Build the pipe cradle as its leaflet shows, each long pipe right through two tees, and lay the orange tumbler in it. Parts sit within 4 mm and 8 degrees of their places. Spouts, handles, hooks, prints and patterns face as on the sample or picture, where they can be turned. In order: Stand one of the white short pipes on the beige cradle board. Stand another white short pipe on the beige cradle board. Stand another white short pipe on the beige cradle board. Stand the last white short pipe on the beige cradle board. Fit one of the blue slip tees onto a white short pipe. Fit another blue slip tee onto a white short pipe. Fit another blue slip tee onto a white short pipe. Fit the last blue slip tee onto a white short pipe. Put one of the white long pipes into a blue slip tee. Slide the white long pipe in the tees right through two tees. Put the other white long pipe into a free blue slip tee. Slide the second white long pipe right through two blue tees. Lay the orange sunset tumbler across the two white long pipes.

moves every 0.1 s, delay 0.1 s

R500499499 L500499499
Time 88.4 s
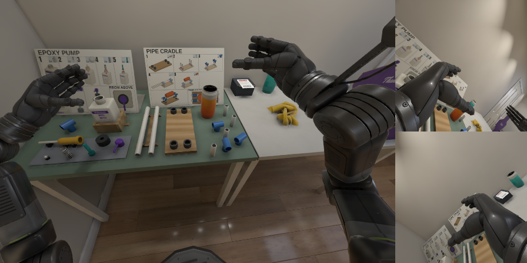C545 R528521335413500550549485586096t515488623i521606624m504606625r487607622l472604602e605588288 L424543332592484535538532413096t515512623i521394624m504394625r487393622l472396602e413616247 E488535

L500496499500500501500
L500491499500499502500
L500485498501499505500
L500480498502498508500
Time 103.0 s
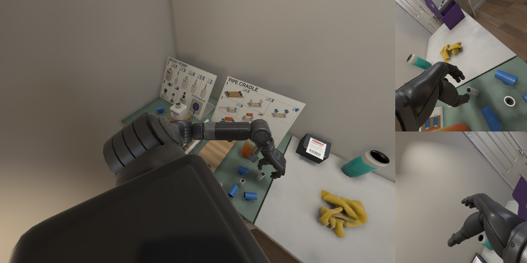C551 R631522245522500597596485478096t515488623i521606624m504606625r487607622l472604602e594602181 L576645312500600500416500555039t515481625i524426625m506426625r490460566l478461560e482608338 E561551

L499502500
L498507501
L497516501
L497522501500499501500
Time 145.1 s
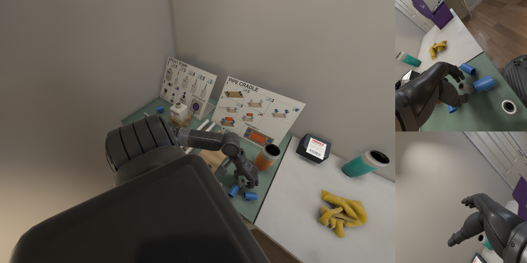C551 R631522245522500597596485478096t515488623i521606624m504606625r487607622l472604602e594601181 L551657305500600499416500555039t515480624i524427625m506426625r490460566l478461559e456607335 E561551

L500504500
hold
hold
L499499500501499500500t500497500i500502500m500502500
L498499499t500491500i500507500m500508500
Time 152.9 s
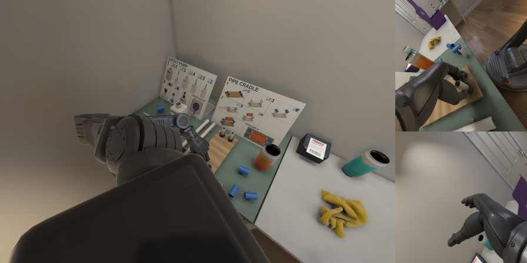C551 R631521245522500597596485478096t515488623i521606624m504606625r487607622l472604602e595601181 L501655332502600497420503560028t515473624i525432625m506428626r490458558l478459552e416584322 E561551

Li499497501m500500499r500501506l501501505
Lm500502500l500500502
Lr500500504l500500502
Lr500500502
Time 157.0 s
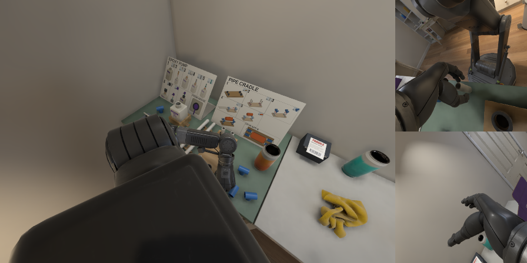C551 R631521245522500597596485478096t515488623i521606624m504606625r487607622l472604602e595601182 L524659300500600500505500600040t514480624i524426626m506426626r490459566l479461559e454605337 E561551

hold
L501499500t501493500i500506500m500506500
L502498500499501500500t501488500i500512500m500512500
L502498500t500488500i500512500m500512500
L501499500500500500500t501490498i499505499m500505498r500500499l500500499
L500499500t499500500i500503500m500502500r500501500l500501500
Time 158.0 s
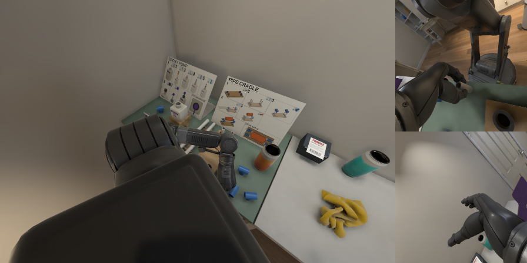C551 R631521245522500597596485478096t515488623i521606624m504606625r487607622l472604602e595601182 L524658300500600500505500600013t515468624i524441625m506439625r490460564l478461558e455605337 E561551

L500487501t502476490i498512496r500500497l501499497
L497477506502501495500t502478492i498511496m500512495
L492470513504502491500t502481493i498509496m501510496r500500497l500500498
L485471524507502489500t501484495i498508498m501509497r500500497l500500498
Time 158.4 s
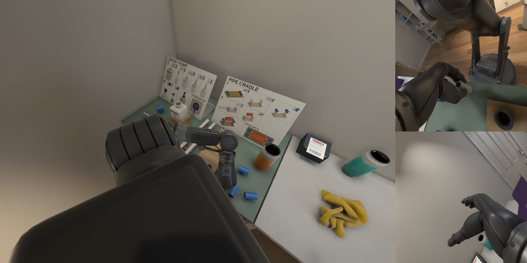C551 R631521245522500597596485478096t515488623i521606624m504606625r487607622l472604602e595601182 L524652302504600502506498600012t515467624i524441625m506439625r490460561l479460555e451600340 E561551

L481476534508503490500t501487496i498506498m500507497l500500498e467455516
L481485540504503498500t500489497i498506498m499507497r500499498l500499498
L483493541497503507500t500491498i499504499m499506498
L488500534492502511500t500492498m500505498l500499499
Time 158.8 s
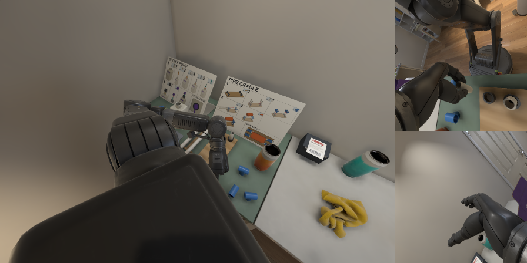C551 R631521245522500597596485478096t515488623i521606624m504606625r487607622l472604602e595601182 L518644313514599509509490599013t515468624i524440625m506439625r490460558l479460552e443587345 E561551

L493504523491502510500r499499499l500499499
L496506513493502507500t500493498i499503499m500504498
L498507506495501505500t500494498r500499499
Li499502499r500498499
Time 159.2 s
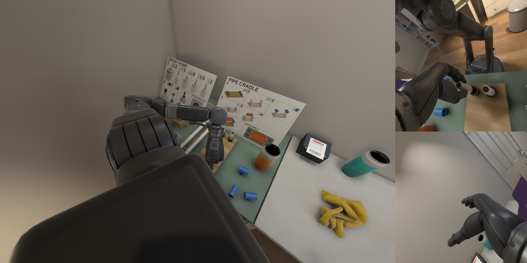C551 R631521245522500597596485478096t515488623i521606624m504606625r487607622l472604602e595601181 L513646324501600497512503599014t515468624i524440625m506439625r490459557l478458551e445587347 E561551

Lt500493498
L500499499t501490497i499504498m500505498
Lt501487496i499506498m500506498
Lt501485495i499507498m500507497
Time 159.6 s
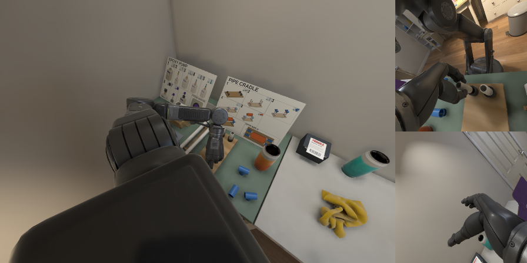C551 R631521245522500597596485478096t515488623i521606624m504606625r487607622l472604602e595601181 L513647324499600495512505599014t515468624i523440625m506439625r490457556l478458551e446587347 E561551

Lt501484495m500508497
Li499508498
L499500499t502476491i498512496m499513495
L499502500501500499500t503472488i497514494m499515493
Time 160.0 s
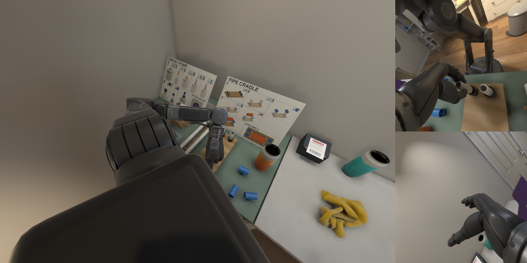C551 R631521245522500597596485478096t515488623i521606624m504606625r487607622l472604602e595601181 L513647324499600496512505599013t515467624i524440625m506439625r490457556l478458551e446587347 E561551

L499503500i497514494m500515493
L500503499502500499500t502473489i498514495
L500503499t502474490
L500504499t502475490i498512495m499514494
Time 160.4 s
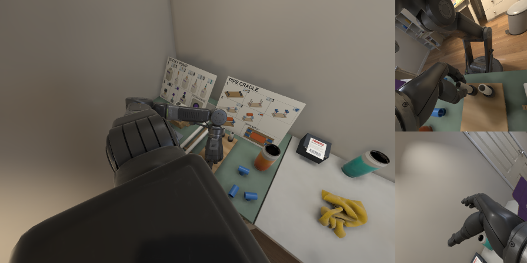C551 R631521245522500597596485478096t515488623i521606624m504606625r487607622l472604602e595601181 L513648324500600497512503599012t515467624i524441625m507439625r490457556l478458551e445587346 E561551

L500505499t502478492i497510496m499512495
L500506499t501480493i497508497m499511496
L500506499t501482494i498508497m499510496
L500507500t501483494
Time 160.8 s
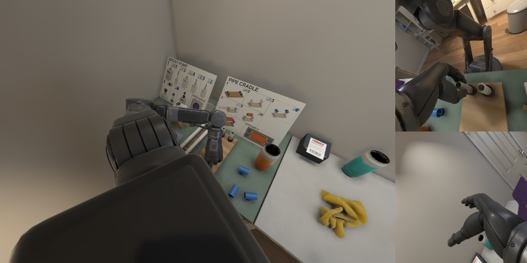C551 R631521245522500597596485478096t515488623i521606624m504606625r487607622l472604602e595601181 L513650324501600497512503599012t515467624i524441625m507439625r490457556l478458551e445588346 E561551

L500509500
L500510500t502481493
L499510500t502477492i498510497m499512495
L499511501t503474490i498511496m499513494
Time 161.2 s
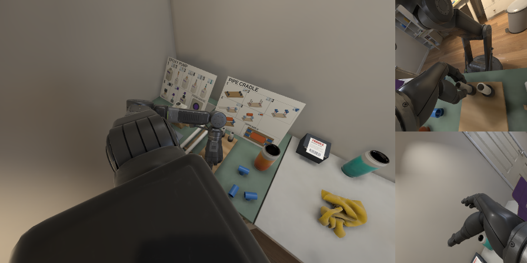C551 R631521245522500597596485478096t515488623i521606624m504606625r487607622l472604602e595601182 L513652324501600497512502599012t515468624i524442625m506439625r490457556l478458551e446589346 E561551

L499512501t503473490i497512496m499514494
L500513500t503474490
L500513500
L500513500
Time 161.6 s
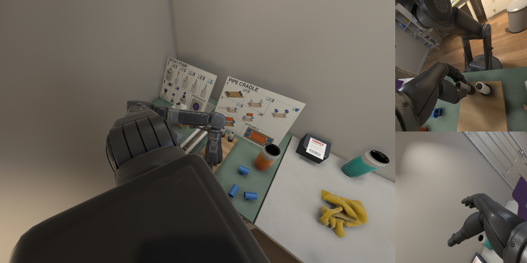C551 R631521245522500597596485478096t515488623i521606624m504606625r487607622l472604602e595601182 L513654325501600497512502599012t515467624i523441625m506440625r490457556l478458551e446590345 E561551

L500513500t502476491m500512495
L500513500
L500499500
hold
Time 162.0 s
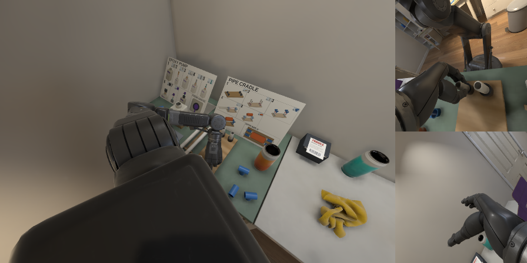C551 R631521245522500597596485478096t515488623i521606624m504606625r487607622l472604602e595602182 L513655325501600497512502599012t515467624i523442625m506440625r490457556l478458551e446590345 E561551

hold
hold
hold
hold
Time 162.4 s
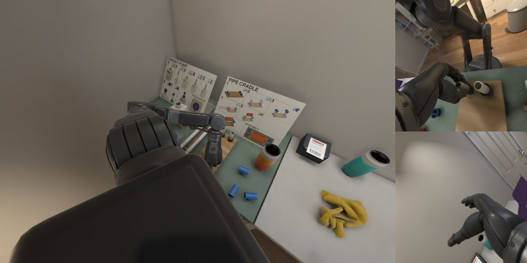C551 R631521245522500597596485478096t515488623i521606624m504606625r487607622l472604602e595601181 L513655324500600497512503599012t515467624i523441625m506439625r490457556l478458551e446590345 E561551

L500499499t502478492i498511496
hold
hold
hold
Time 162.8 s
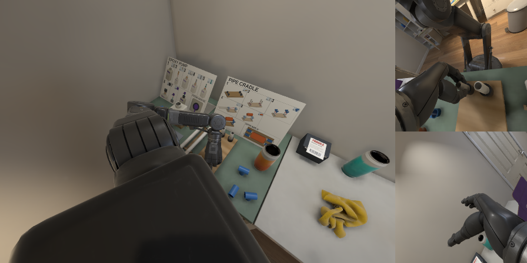C551 R631521245522500597596485478096t515488623i521606624m504606625r487607622l472604602e595601181 L513655324500600497512503599013t516468624i524441625m506439625r490457556l478458551e446590345 E561551

Lt502481493i499510496m500510495
L500500500t501492498i499504499m500504499
Lt500501500i500499500m500499500
hold
Lt500501500i500498500m500498500
Lt500502500i499498500m500498500
Lt500504500i499495500m500496500
L501500500t500509500i500489500m500490500r500501502l500501501
Lt500507500i501491500m500492500r500502506l501502505
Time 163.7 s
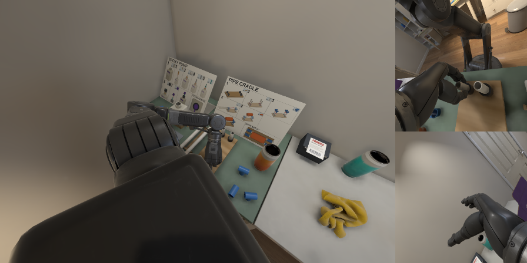C551 R631521245522500597596485478096t515488623i521606624m504606625r487607622l472604602e595601181 L513655324500600497512502599020t515471624i523437626m506436625r490457556l478458551e446590345 E561551

Lt500504500m500496500r500501504l500501504
L500499499r500503504l500501503
Lr500502504l501502503
L500498499
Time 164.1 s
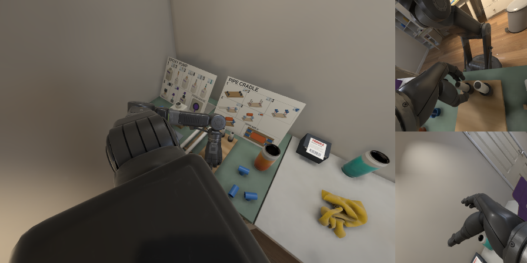C551 R631521245522500597596485478096t515488623i521606624m504606625r487607622l472604602e595601181 L513655324500600497512502599035t515478624i524428626m506428625r490460562l478460556e446590345 E561551

Ll501501502
Lr500499501
L500495500r500499501l500499501
L500489499r500499501
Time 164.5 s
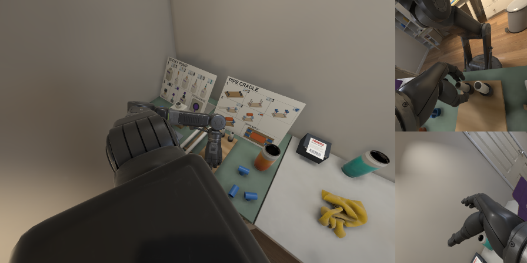C551 R631521245522500597596485478096t515488623i521606624m504606625r487607622l472604602e595601181 L513655324500600497512502599035t515478624i524428626m506428625r490460565l479462558e446590345 E561551

L502480498500498499500l500499501
L504473495501494498500r500500501
L511472489502490496500
L518475482503486494500
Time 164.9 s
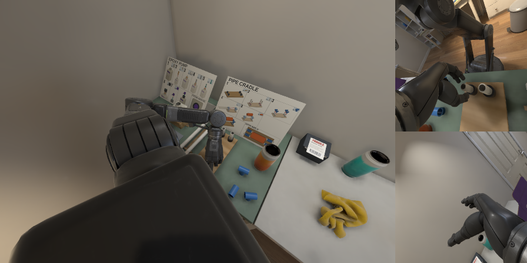C551 R631521245522500597596485478096t515488623i521606624m504606625r487607622l472604602e595601181 L514647323502600499507501600035t515478624i524428626m506428625r490460566l479461559e443585347 E561551

L525480477503484492500
L528484475502483491500
L531487472500483490500
L533488471499483490500
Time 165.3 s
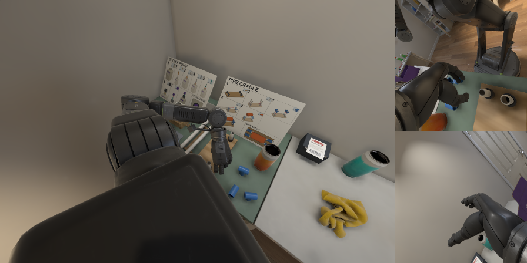C551 R631521245522500597596485478096t515488623i521606624m504606625r487607622l472604602e595601181 L524639315513599504485498599035t515478624i524428626m506428625r490460566l479461559e443587345 E561551

L535490470497483491500
L536491470495483493500
L537493469493482495500e519537480
L538494469492482496500e524539477
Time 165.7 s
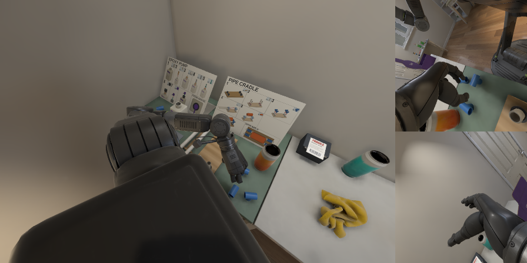C551 R631521245522500597596485478096t515488623i521606624m504606625r487607622l472604602e595601181 L538635303522597503463505593035t515478624i524428626m506428625r490460566l479461559e448599340 E561551

L538495468491483498500e528538475
L537496469491483501500e533536475
L536497470492483503500e536533473
L536499471492483504500
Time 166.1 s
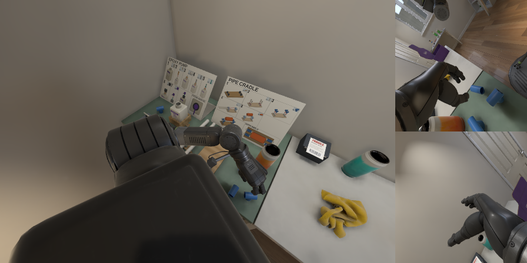C551 R631521245522500597596485478096t515488623i521606624m504606625r487607622l472604602e595601182 L554634291523597497442516580035t515478624i524428626m506428625r490460566l479461559e461614330 E561551

L535500472493483505500
L532502474493483506500
L526503479495484505500
L519505484496487504500
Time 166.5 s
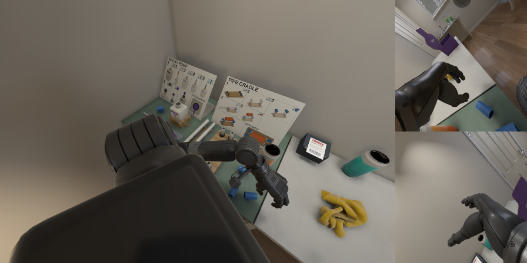C551 R631521245522500597596485478096t515488623i521606624m504606625r487607622l472604602e594601182 L567635280517598492424518562035t515478624i524428626m506428625r490460566l479461559e475623318 E561551

L511505491497490502500
L505504496498494501500
L501502499499497500500
L499501500500499500500
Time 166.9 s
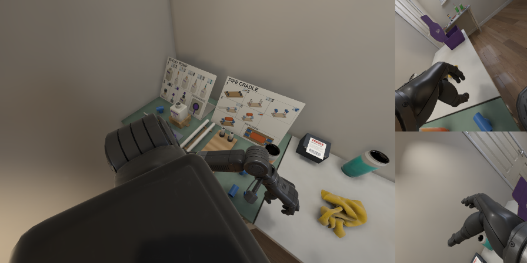C551 R631521245522500597596485478096t515488623i521606624m504606625r487607622l472604602e594601182 L571636277515598491416517552035t515478624i524428626m506428625r490460566l479461559e477625313 E561551

hold
hold
hold
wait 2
B500503504
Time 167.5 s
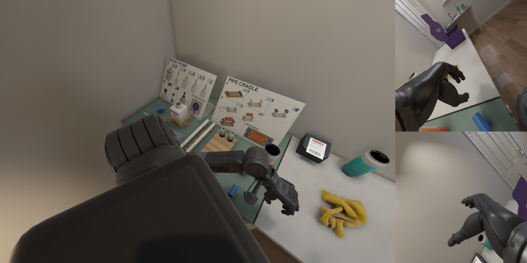C551 R631521245522500597596485478096t515488623i521606624m504606625r487607622l472604602e594601182 L571637276515598491416517551035t515478624i524428626m506428625r490460566l479461559e477625313 E561551

B499509511
B498516522
L498499503 B496523532
B495530541
